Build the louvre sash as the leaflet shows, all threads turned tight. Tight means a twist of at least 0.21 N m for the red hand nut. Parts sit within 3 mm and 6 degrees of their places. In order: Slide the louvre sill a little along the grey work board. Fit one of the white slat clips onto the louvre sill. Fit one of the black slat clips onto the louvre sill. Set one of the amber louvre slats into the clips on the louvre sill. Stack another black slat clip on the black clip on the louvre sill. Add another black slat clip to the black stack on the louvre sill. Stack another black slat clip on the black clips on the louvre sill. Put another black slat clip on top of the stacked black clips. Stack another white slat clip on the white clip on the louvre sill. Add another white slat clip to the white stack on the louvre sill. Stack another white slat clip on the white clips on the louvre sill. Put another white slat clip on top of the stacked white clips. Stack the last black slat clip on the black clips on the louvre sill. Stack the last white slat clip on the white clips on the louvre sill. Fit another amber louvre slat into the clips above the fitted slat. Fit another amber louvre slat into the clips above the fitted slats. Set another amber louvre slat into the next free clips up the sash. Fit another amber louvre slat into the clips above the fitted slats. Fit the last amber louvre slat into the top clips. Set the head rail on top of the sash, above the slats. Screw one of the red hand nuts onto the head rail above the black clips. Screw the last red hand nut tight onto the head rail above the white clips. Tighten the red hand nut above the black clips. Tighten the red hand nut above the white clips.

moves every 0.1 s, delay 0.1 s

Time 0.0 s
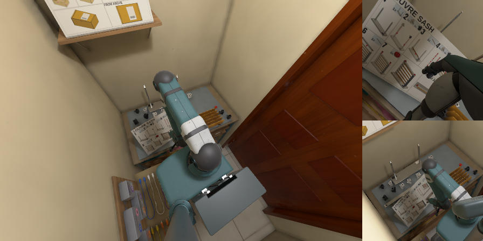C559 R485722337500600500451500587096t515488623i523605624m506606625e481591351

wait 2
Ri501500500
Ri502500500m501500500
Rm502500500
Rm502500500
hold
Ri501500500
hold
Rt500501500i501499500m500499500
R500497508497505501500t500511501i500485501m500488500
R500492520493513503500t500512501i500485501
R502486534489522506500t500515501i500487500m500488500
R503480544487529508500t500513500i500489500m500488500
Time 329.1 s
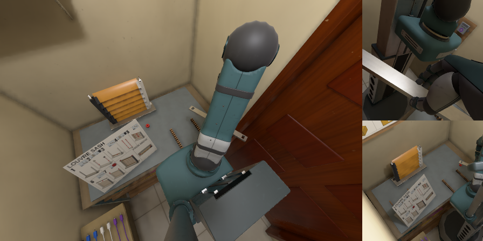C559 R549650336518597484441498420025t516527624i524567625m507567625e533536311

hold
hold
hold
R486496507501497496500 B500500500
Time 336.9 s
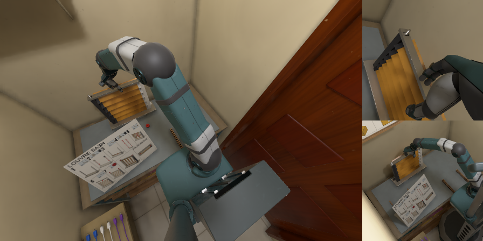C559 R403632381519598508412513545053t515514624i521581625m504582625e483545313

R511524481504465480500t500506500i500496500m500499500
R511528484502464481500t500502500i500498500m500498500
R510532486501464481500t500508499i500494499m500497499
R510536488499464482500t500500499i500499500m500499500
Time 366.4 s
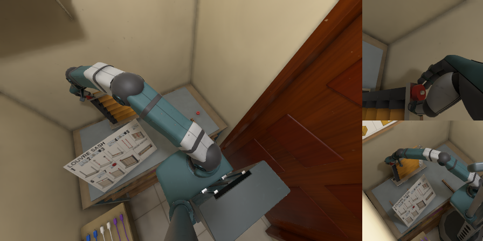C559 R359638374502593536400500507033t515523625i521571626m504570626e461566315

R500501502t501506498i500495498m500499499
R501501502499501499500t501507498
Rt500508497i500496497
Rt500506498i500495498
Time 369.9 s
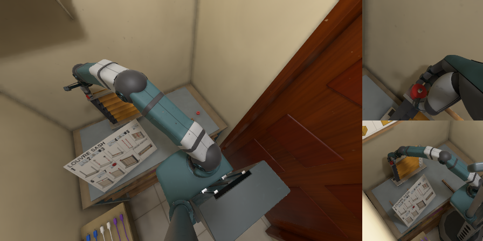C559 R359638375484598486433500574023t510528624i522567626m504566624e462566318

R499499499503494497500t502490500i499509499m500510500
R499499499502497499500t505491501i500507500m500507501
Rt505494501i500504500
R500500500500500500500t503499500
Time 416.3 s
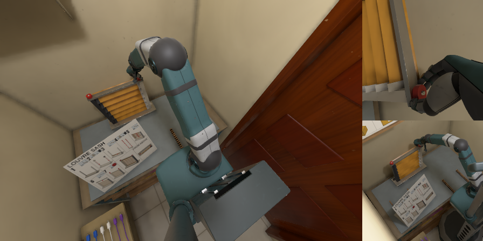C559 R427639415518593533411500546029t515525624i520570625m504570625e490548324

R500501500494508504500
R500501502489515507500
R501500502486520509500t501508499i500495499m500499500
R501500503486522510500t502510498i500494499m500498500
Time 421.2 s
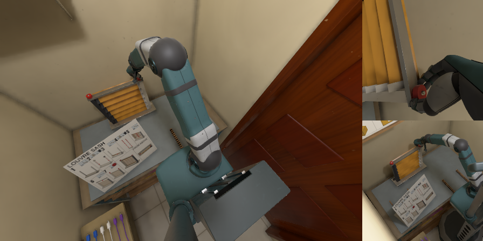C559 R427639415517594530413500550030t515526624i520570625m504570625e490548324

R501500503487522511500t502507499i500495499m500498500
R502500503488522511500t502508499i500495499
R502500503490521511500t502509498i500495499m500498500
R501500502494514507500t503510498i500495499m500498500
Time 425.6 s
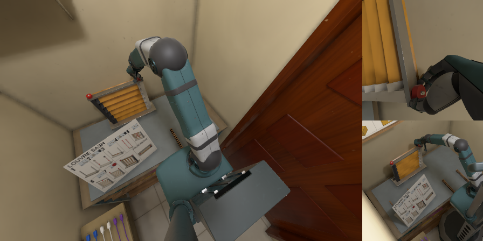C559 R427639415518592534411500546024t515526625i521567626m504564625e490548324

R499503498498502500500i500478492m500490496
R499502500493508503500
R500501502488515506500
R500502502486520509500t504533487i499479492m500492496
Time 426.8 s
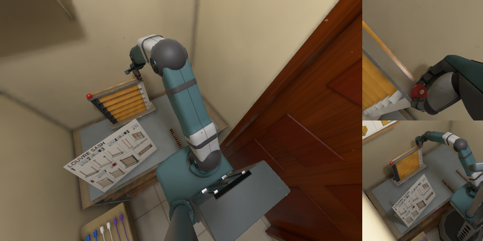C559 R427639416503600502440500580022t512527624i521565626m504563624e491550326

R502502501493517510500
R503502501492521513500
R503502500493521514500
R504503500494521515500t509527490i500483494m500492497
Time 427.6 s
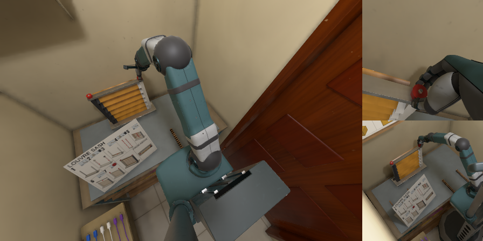C559 R428638416473596495478499598024t511527624i521564626m505567625e493548325

Rt511533487m499486496
R502504499498502501500i500479492
R502504499498505503500
R503504499497508505500t511533487i500480492m499488496
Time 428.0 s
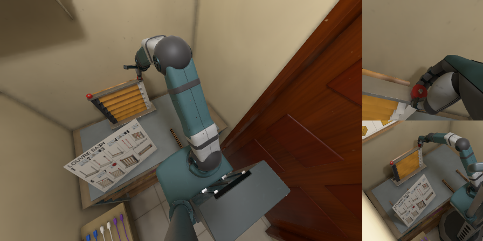C559 R428638416472596496479498598024t513527624i521565626m505567625e493548325

R503504499497509507500
R503505499497509507500
hold
Rt512534486
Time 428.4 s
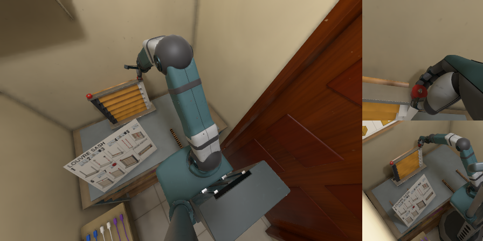C559 R428638416464593498488498599024t512527624i521564626m506568625e494547324

Ri499479492m498486496
Rt513535486
Rt510527490i499484494m499489497
R500504500498497496500t504509498i499495498m499496499
R499503500499492491500t500499500i499501500m500501500
R498502500499490490500t500497500i500503500m500503500
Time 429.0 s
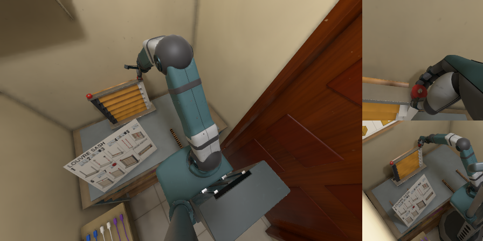C559 R428638416465594497486498599025t513527625i522565626m506568624e494547325

R497502499500492492500t499495500i500505500m500506501
R498502499500495496500t500490499i500511499m499513501
R499500499500498498500t501492500
R499499500t502496500i500505500m498503501
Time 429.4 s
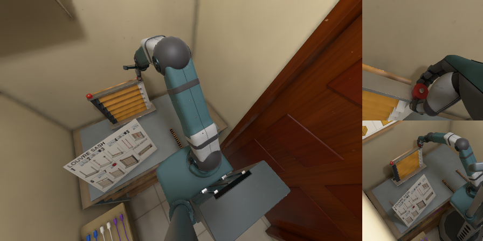C559 R427639415477597494474500597036t513521624i521571626m506574625e493548326

Rt502500500m499497500
Ri500498500
hold
R500500500501498498500t500501500
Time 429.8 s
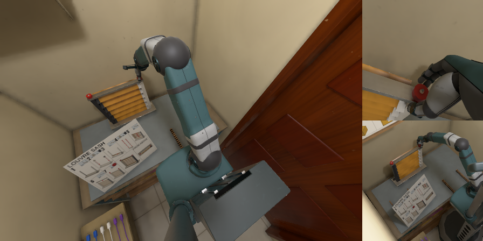C559 R427639415477597493474500597044t515518624i521576626m504576625e493548326

R499498499505485490500t501505500i500497500m500499500
R498496498509471480500t501500500i499500500m499500500
R496497497513463476500t500504500i500497500m500498500
R496499496516462477500t500499500i500501500m500499500
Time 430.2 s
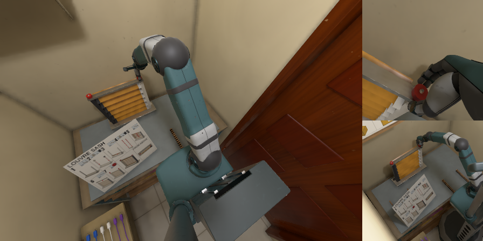C559 R427639415492600497455499589040t515520624i521574625m504575625e492549326

R498501495520462480500
R499501495522465482500t500505500i500495500m500495500
R499501496515477489500t500511500i500488500m500488500
Rt500511500i500488500m500488500
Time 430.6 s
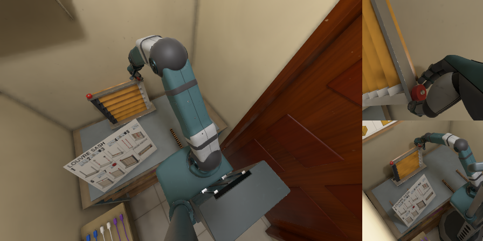C559 R427638415516595527416500554038t515520624i521573625m504574625e491548324

Rt500503499i500498499m500499499
R501501500t501514496i500492497m500498498
Rt502526490i499485494m500495496
Rt503530488i499479493m500491496
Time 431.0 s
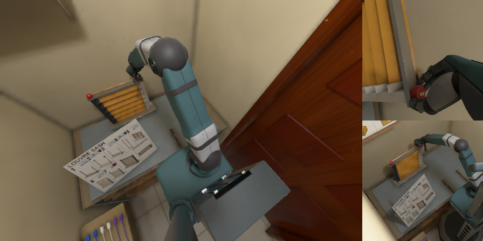C559 R427638414518593533412500547027t515527624i521568625m504568625e491547323

R500500500500500500500
Rt503529489i500477492m501489497
R500500500499501500500
R500500502494508503500
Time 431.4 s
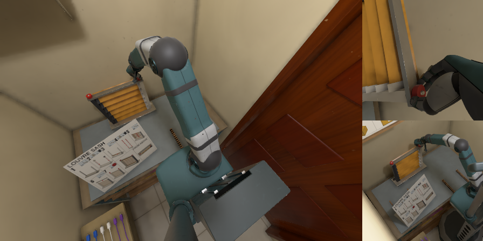C559 R427638414517593533412500547024t516529624i521568625m504567624e491547323

R500499503489515507500
R501499503487520509500
R501499503487521510500
R501499503488521511500t503527490i498481493m500492497
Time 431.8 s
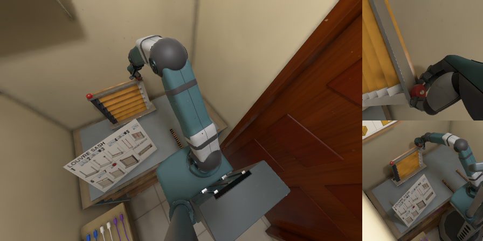C559 R427638415514597518422500562023t515529624i522567625m504566625e491549325

R502499503490520511500t503521493i498486495m500495498
R502499502494513507500t504521493i498486496
Rt505522492i499485495m500494498
Rt505526491i499482494m500493498
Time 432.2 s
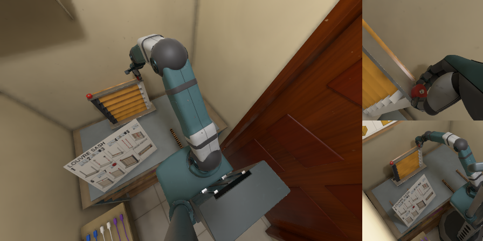C559 R428638415503600502440500580023t513529624i522566625m504566624e491549326

Rt506528489i498480493m500492497
R500499501499502501500t506530488i498479492m501491497
R501500501497510506500
R503500502494518512500m501492497
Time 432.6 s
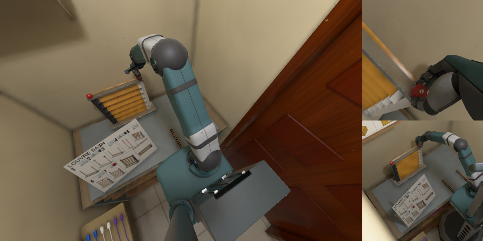C559 R428638415503600501441500581022t514529624i521566625m504565624e491549326

R504500502493523515500
R505500501493524516500
R505501501494524518500
R505501500495522517500
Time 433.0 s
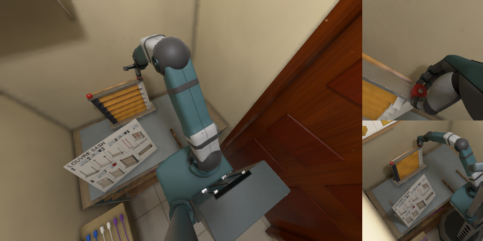C559 R428638415483598495467499594022t514529624i522566625m504565624e493548326

R504501500497514512500
Rm500493499
hold
Rt507531487
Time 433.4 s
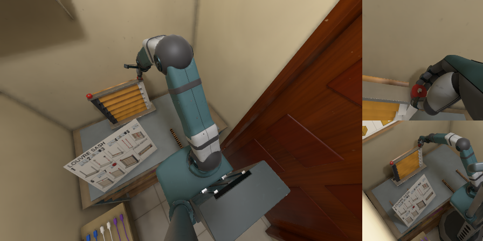C559 R428638416466594496487499599022t514528624i522566625m505565623e494547324

R502501500499500499500t506524492i498485495m500495500
R500501500500495495500t502508498i499495499m500498500
R498500500502488490500t500499500i500501500m500501500
R496500499505477482500t499497500i501503500m500504500
R494500498509466476500t499496500i501505500m500506500
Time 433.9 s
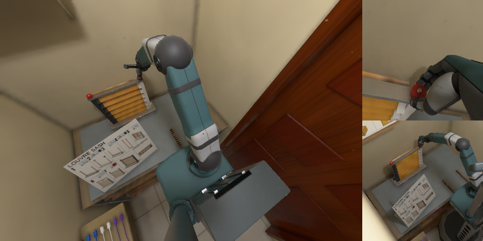C559 R428638416473596495479499598024t515527624i521567625m505565623e494547325

R493500497513461474500t499491500i500508500m500511501
R494500495516460476500t500492500i499507500m499508502
R497501494520461478500t501495500i499503500m499503502
R498501494522464482500t501508500i499493500m499496501
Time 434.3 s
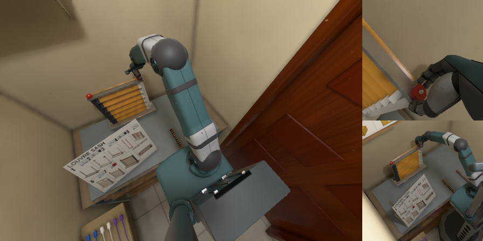C559 R427638415507599507433500574040t514520624i522575625m505575624e491549326

R498501496516476489500t501513500i500488500m500489500
R499500498507490495500t501512500i500487500m500488500
Rt501502500i500497500m500499500
R501501500499501500500t501513496i499491497m500499499
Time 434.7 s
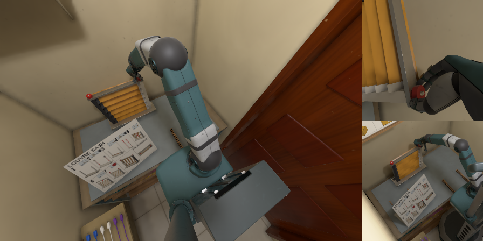C559 R427638415517593534412500547027t515526625i521568626m504567625e491547323

R501501500t502526491i499484494m500495497
Rt503531487i499479492m501491496
Rt503529488i500478492
Rt503531488i500476491m501490497
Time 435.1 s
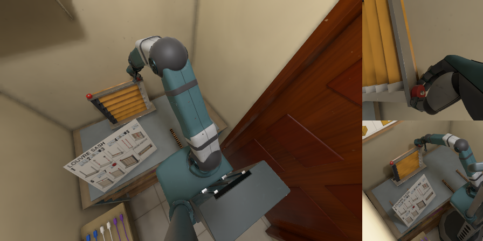C559 R427638414517593533412500547024t515529624i520568626m504567624e491547323

R499500500499501500500
R500500501494507503500m500490497
R500499502489515507500
R500499503486520509500
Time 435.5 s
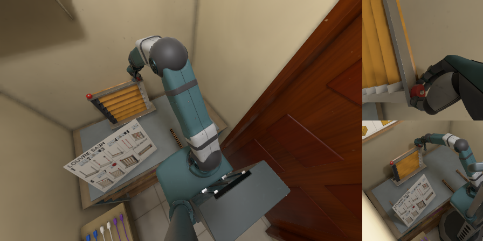C559 R427638415516595527415500553023t515529624i522568626m504566625e491548324

R501499503487521510500
R501499503489521511500
R502499503490520511500t507531488
R502499502494513507500
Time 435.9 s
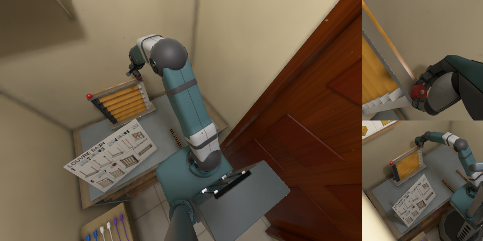C559 R427638415506600506435499576022t510529624i523565625m504566624e491549326

Rt511531487i497480492
hold
hold
R502499502497507504500
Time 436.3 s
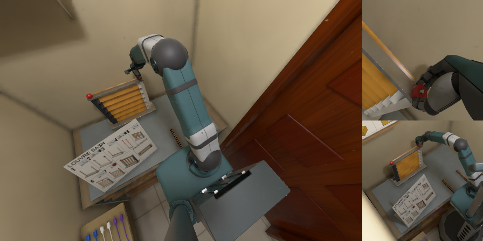C559 R428638415503600502441500580022t511529624i521566625m504566624e491549326

R503500502494514508500
R503500502494518511500
R504500502495517511500
R503500501497511507500t510532487i499478492m500493498
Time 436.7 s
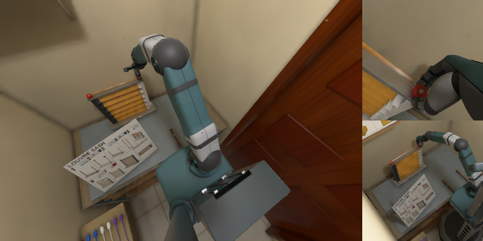C559 R428638415491600496456500590022t512529624i521566625m504565624e492549326

hold
hold
R503500501498509507500
R504501501496518513500
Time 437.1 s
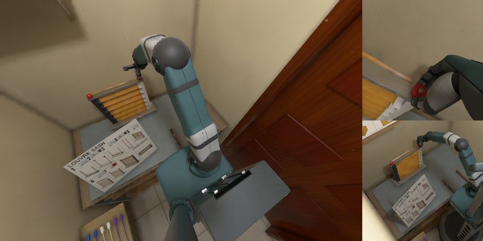C559 R428638415487599495462500593022t513529624i520566625m504565624e492548326

R505501501495521517500
R505502500496520516500
R505502500497513511500
hold
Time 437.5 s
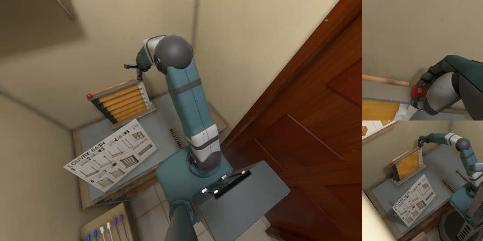C559 R428638415464593497488499599022t513529624i520566625m504565623e494547324

hold
R501501500500496496500t508525491i500483494m500495499
R499501500501489490500t503509498i500494499m500498500
R496500500504477481500t499499500i500501500m500501500
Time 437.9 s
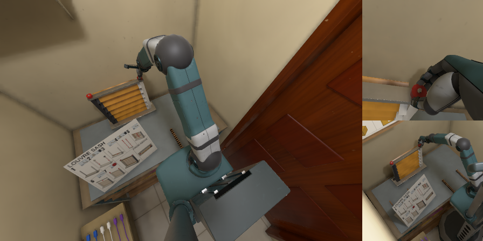C559 R428638415467594496485499599022t514529624i521566626m504565623e494546324

R494500499508466474500t498497500i499503500m500504500
R493500497513459472500t498495499i499505499m500506500
R494500496517458474500t500490499i500508499m500511501
R496500494521459477500t501491500m500509502
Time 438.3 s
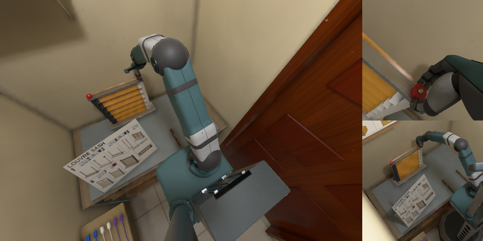C559 R428638415503600503440499580031t513524624i520571625m504569623e492549326

R498501494523462481500t502505501i501494500m500497502
R498501496516475488500t501512501i501489500m500490501
R499501498507490495500i501489500m500489500
Rt501503500i500499500m500499500
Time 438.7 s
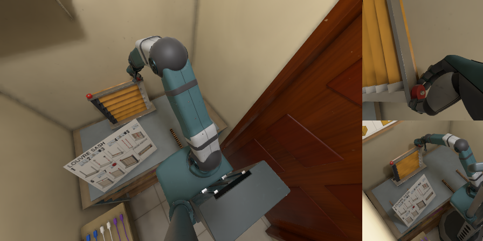C559 R427638415518593533412500547027t515526625i521568625m504568625e491547323

Rt502514496i500492498m500498499
R500501500499501500500t503526490i499484494m500494497
Rt503531487i499479492m500491496
Ri499478492
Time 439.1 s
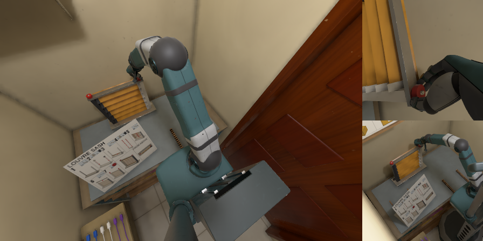C559 R427638415517593533412500547024t515528624i521568625m504567625e491547323

Rt503531488i500476492m501490497
R499500500499501500500
R500499501494508503500
R500499502489515507500
R500499503486520509500
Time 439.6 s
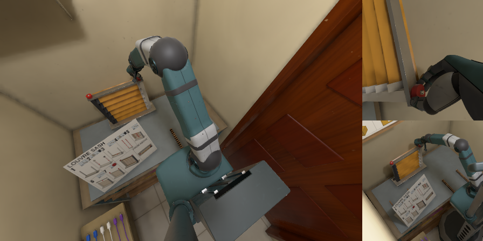C559 R427638415517594530414500551023t515529624i521568626m504566625e491548323

R501499503487521510500
R501499503488522511500t507532487i498478492
R502499503490520511500
R502499502494513507500
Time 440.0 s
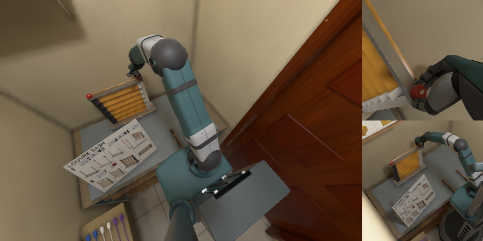C559 R427638415508599508432500573022t509529624i522565625m504566625e491549326

Rt513532487i498481492
hold
hold
R501499501502494496500t508517495i499490497m500495498
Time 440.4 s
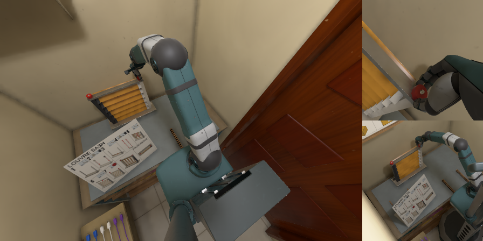C559 R427638415503600503440500580022t508529624i521565625m504566624e491549326

R500499500505488493500t499500500i501500500m500499500
R500500499506487493500t499498500i500502500m500502500
R500500499505489494500t498497499i500504500m500505500
R500500499503493496500t501490499i500510500m500511500
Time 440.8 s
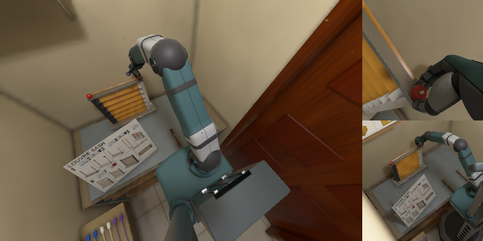C559 R427638415509599509430500572025t509526624i522566625m504566625e491549326

R499500499t504490500i499510500
Rt506494501i500506500m500504501
hold
Rt503501501i500499500
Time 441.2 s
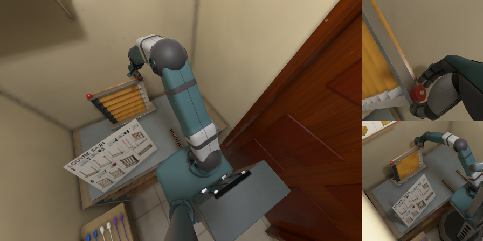C559 R427638415512598513426500567044t511517624i521576625m504576625e490549325

hold
R500500500501499500500t501502500
R500500499505493497500t501501500i500499500
R500500498509486493500
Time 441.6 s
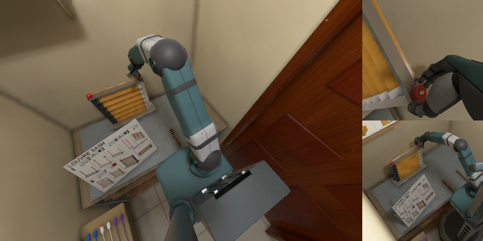C559 R427638415512598514425500566042t514519624i521575625m504575625e490549325

R500501497511483492500
R499501498511484492500t500506500i500495500m500494500
R500501499507490495500t500512500i500488500m500488500
R500500499503496498500t500512500i500488500m500488500
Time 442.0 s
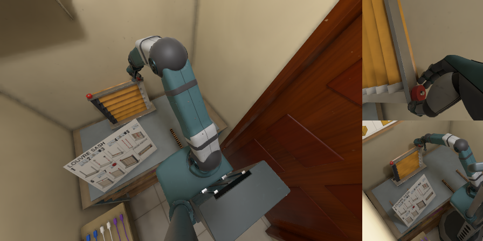C559 R427638415518593532412500548036t515522624i521572625m504572625e491548324

Rt500503499i500498499m500499499
Rt501512496i499493497m500498498
Rt503525491i499485495m500494496
R500500500t504531488i499479493m500490496
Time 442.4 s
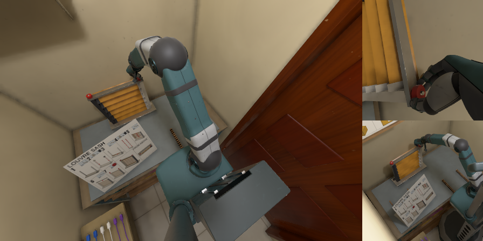C559 R427638415518593533412500547025t515528624i521568625m504567625e491547323

hold
Rt503530488i500478492m501489496
R499500500499502501500m501490497
R500499501494508504500
R500499502489515507500
R500499503486519509500
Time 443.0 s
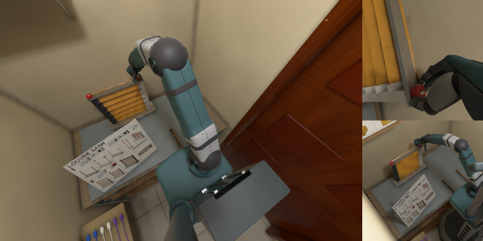C559 R427638415517594529414499551023t515529624i521568625m504566625e491548323

R501499503487521510500
R501499503488522511500
R502498503490520511500t508530488i498480493
R502498503494513507500
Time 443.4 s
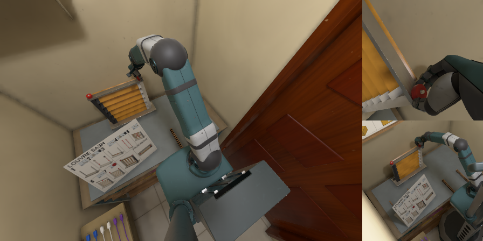C559 R427638415508599508432500573022t510529623i522565625m504566625e491549326

Rt513531488m500490496
hold
hold
R500500500t515531487
